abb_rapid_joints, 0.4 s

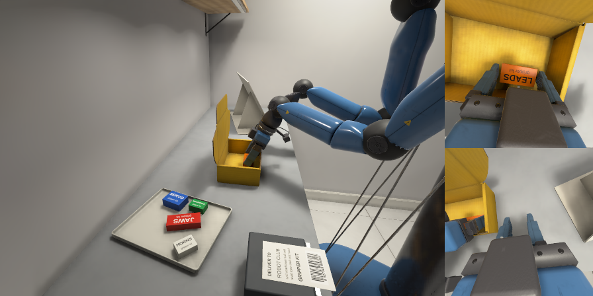R joints 13 -12 124 9 -72 -13, 491 -278 98, 67 0 -74, 0 -100 0, 34. L joints -43 22 76 -17 -80 44, 531 -122 27, 42 0 -91, 0 -100 0, 82. Torso joints 676. Base. Camera 502 624 423, 16 -89 -44, -98 -18 0
T_ROB_R: MoveAbsJ [13.3,-11.9,124.4,9.3,-71.5,-13.0], vmax, fine, tool0;
T_ROB_R: g_MoveTo 34.3;
T_ROB_L: MoveAbsJ [-43.3,22.3,76.4,-17.1,-80.5,43.6], vmax, fine, tool0;
T_ROB_L: g_MoveTo 82.2;
Set_torso [675.6];
Set_base [0.0,0.0,0.0];

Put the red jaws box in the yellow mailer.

T_ROB_L: MoveAbsJ [-43.0,23.0,86.7,-16.7,-90.8,40.0], vmax, fine, tool0;
T_ROB_L: g_MoveTo 78.2;
